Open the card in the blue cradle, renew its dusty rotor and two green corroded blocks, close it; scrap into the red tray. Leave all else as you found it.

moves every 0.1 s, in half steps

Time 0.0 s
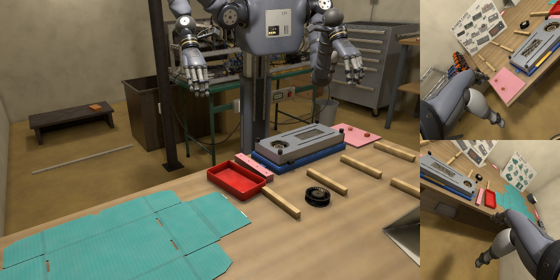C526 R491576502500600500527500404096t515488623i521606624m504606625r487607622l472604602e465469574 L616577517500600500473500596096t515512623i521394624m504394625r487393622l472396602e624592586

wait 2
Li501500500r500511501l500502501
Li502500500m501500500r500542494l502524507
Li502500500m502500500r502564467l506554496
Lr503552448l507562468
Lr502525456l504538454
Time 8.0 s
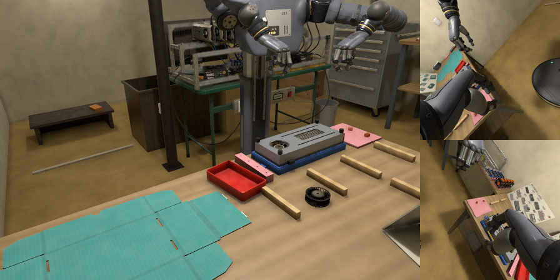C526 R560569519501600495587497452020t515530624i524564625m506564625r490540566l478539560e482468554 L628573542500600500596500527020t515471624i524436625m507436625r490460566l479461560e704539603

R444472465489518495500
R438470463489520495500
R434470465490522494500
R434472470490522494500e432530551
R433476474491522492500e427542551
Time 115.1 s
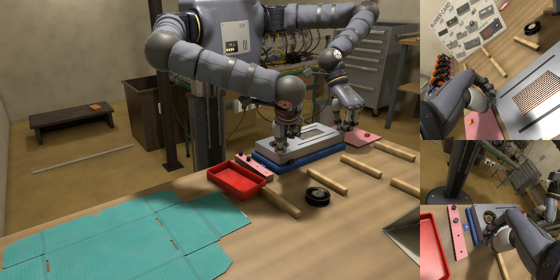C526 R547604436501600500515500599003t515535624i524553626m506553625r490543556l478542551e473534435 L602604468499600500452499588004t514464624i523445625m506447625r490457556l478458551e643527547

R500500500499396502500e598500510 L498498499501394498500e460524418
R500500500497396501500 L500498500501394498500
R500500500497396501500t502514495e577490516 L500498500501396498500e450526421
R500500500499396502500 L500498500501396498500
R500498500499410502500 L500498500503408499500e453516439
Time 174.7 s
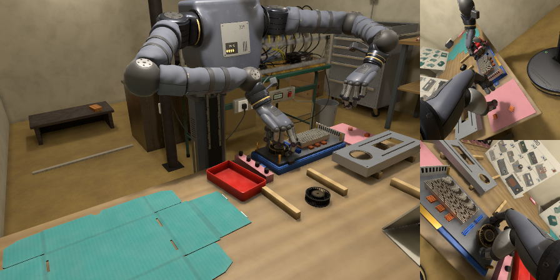C526 R550610451500600500571500429058t515510624i524583626m506582626r490540566l478539559e457550438 L619593495499600500586500551021t515471624i524435625m507436625r490460566l478461560e648537582

Rt500505500i500495500m500499500
Ri500495500
Rt500502500i500499500m500497499
Rt501509499i499496499m500493498r500500498l501500499
Rt501516498i499493499m500490498r500500497l501500497
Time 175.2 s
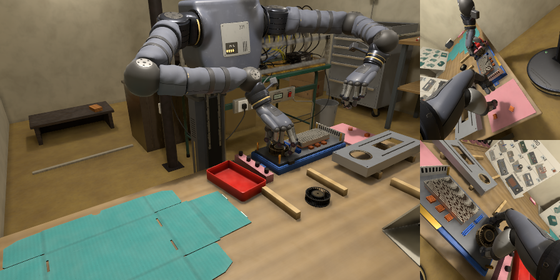C526 R550610451500600500571500429054t515512624i524581626m506581625r490540566l478539559e457550438 L619593495499600500586500551021t515471624i524435625m507436625r490460566l478461560e648537582

Rt501518498i499492499
Rt501518497i499491499m500490498r500500497l501500497
Rt501518498r500500497l501501498
Rm500489498l501501498
Rr500500497l500500498
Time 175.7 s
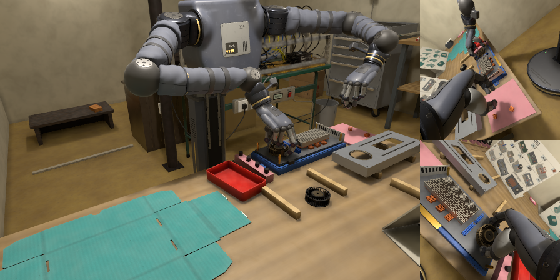C526 R550610451500600500571500429052t515513624i524580625m507580625r490540561l479540555e457550438 L619593495499600500586500551021t515471624i524435625m507436625r490460566l478461560e648537582

hold
R500496500r500501497l500500498
R500492500
R499486502
R499484502t500518497r500501498l500501499e502486497
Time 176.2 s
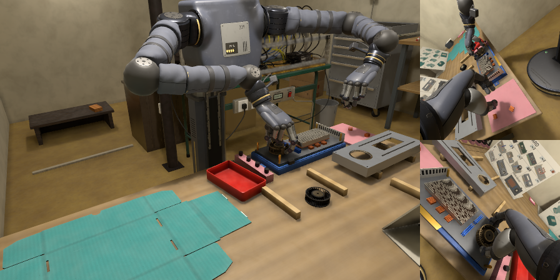C526 R550609451500600500571500429052t515513624i524580625m507580625r490541558l479540553e457549438 L619593495499600500586500551021t515471624i524435625m507436625r490460566l478461560e648537582

R500480500
R498472499
R493456496500502500500r499501499l500501499
R484446488500504500500
R457460463500512500500
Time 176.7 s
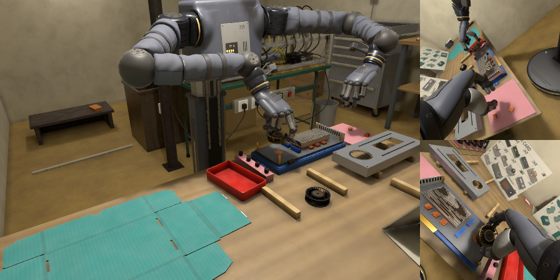C526 R547598449500600500569500428052t515513624i524580625m507580625r490542556l478542551e455544437 L619593495499600500586500551021t515471624i524435625m507436625r490460566l478461560e648537582

R429480441500522500500e421478516
R412492430500526500500e408478525
R407498427500526500500e409478532
R413500428500526500500
R421502434500526500500
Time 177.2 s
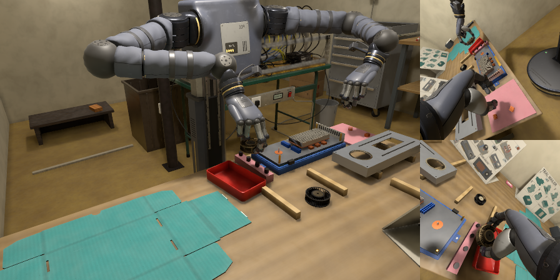C526 R526597432500600500552500414052t515513624i524580625m507580625r490542556l478542551e433538444 L619593495499600500586500551021t515471624i524435625m507436625r490460566l478461560e648537582

R432512443500522500500
R442524454500516500500
R463540472500510500500
R486550489
R499546497
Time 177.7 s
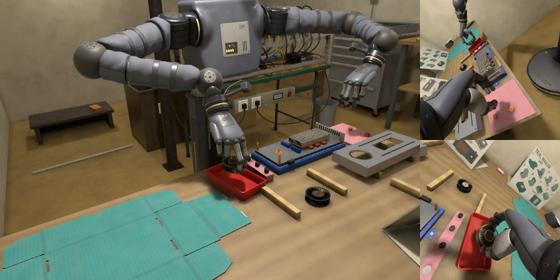C526 R513606421500600500540500408052t515513624i524580625m507580625r490542556l478542551e424540450 L619593495499600500586500551021t515471624i524435625m507436625r490460566l478461560e648537582

R503536499
R500520500
hold
hold
hold
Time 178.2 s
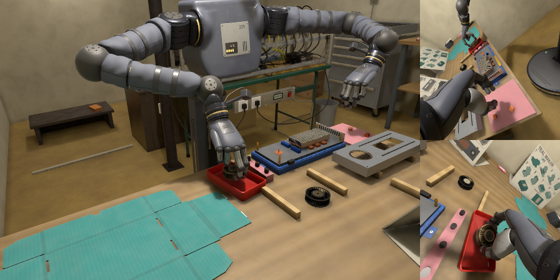C526 R513610421500600500540500408052t515513624i524580625m507580625r490542556l478542551e424542450 L619593495499600500586500551021t515471624i524435625m507436625r490460566l478461560e648537582

R502516501
R503532502
R501534503e510506495
R500526500
R502512501
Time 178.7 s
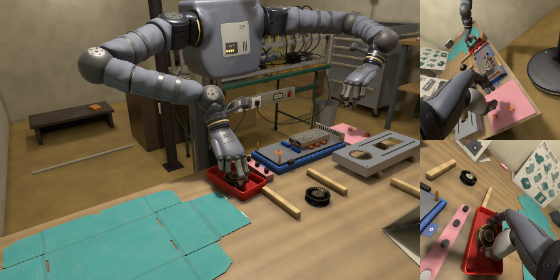C526 R514617422500600500540500408052t515513624i524580625m507580625r490542556l478542551e426543449 L619593495499600500586500551021t515471624i524435625m507436625r490460566l478461560e648537582

R501504503
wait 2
Rt500509499i500496500m500495499
Rt500501500i500499500m500499500
Rt500499500i500502500m500502500
Rt500498500i500503500m500503500
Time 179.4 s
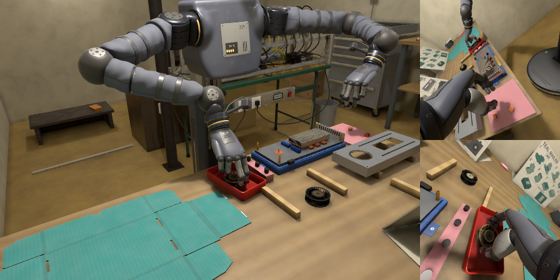C526 R514617422500600500540500408055t515511624i524581625m507581626r490542556l478542551e426543449 L619593495499600500586500551021t515471624i524435625m507436625r490460566l478461560e648537582

Rt500497500i500504500m500504500
Rt500492500i500507500m500507500r500499502l500499501
Ri500507500m500508500r501497503l501497503
Rr500499506l501498505
Rm500502500r500499504l500499503
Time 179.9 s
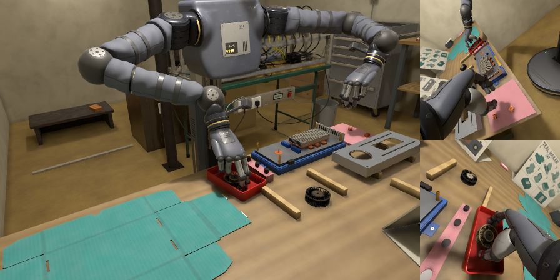C526 R514617422500600500540500408071t515504624i524590625m507590625r490540561l479539555e426543449 L619593495499600500586500551021t515471624i524435625m507436625r490460566l478461560e648537582

Rr500500503l500500502
R500496500r500500502l500500502
R500490500r500500502
R500474500r500500502
R500452500r500500502l501500502
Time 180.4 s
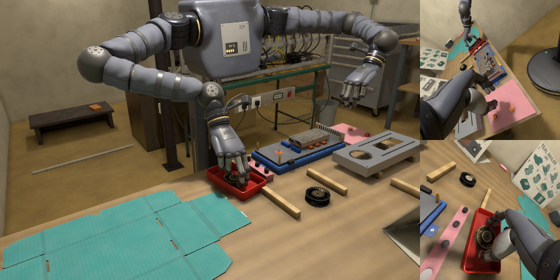C526 R514613422500600500540500408072t515503624i524590625m507590626r490540564l478539557e426543449 L619593495499600500586500551021t515471624i524435625m507436625r490460566l478461560e648537582

R510434495r500500502
R526426488500498500500r500500502
R553438477500496500500l500500501
R582466464500494500500
R601488457500492500500e593498455
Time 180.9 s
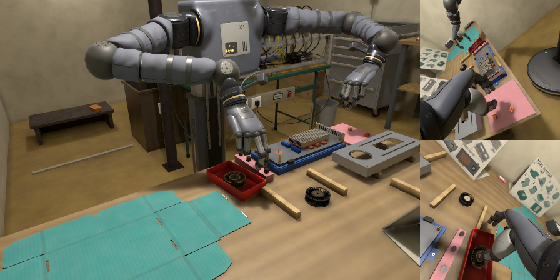C526 R525599417500600500543500410072t515503624i524590625m507590626r490540566l479539559e433539444 L619593495500600500586500551021t515471624i524435625m507436625r490460566l478461560e648537582

R606494456500492500500e599498459
R603494457500492500500
R597494460500492500500
R588496461498494499500
R582498464498494499500
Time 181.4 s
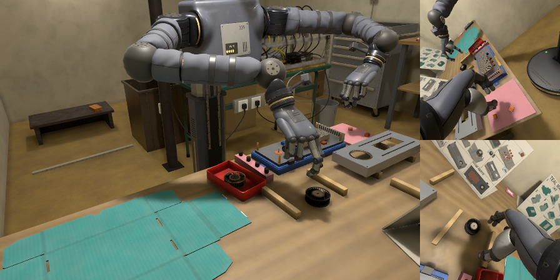C526 R552597406500600501549501413072t515503624i524590625m507590626r490540566l479539559e459540436 L619593495500600500586500551021t515471624i524435625m507436625r490460566l478461560e648537582

R566508471
R546526480498498499500
R526538488498498499500
R508540495e512516503
R500530500e503508502
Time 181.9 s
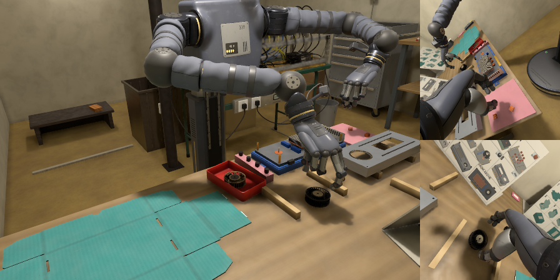C526 R563605401500600500551501414072t515503624i524590625m507590626r490540566l479539559e471544436 L619593495499600500586500551021t515471624i524435625m507436625r490460566l478461560e648537582

hold
R500504500
hold
hold
R498518499t500498500i500502500m500502500
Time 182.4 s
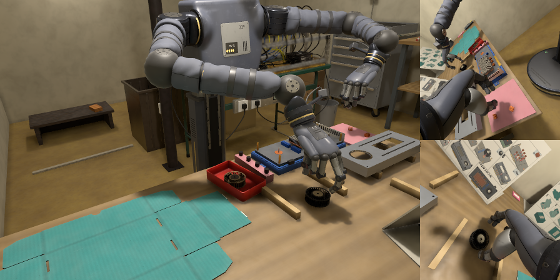C526 R563606401500600500551500414072t515503624i524590625m507590626r490540566l479539559e471544436 L619593495499600500586500551021t515471624i524435625m507436625r490460566l478461560e648537582

R497536501
R499544502
R502542501
R500534500
R500524500
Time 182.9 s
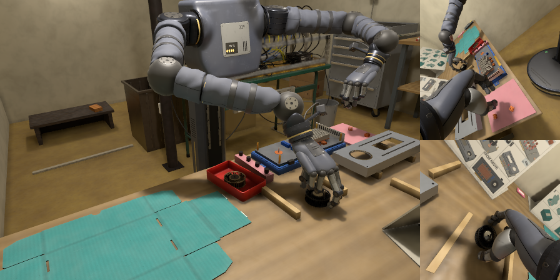C526 R563616401500600500551500414075t515501624i524592625m507592626r490540566l479539559e473550437 L619593495499600500586500551021t515471624i524435625m507436625r490460566l478461560e648537582

R500512500
hold
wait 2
Rt500506500i500495500m500495500
hold
Ri500495500m500495500
